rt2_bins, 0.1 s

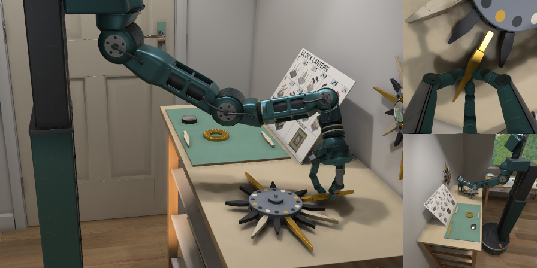R 603 -285 34, 0 -1 -100, -2 100 -1, 17, tips 0 -20 153, 13 7 153, -14 8 152. Base. Camera -35 -1490 742, 21 90 -39, 98 -22 2

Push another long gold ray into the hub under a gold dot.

0 126 127 128 128 128 128 251 128 128 128 128 128 128 128 128 128 128 128 128
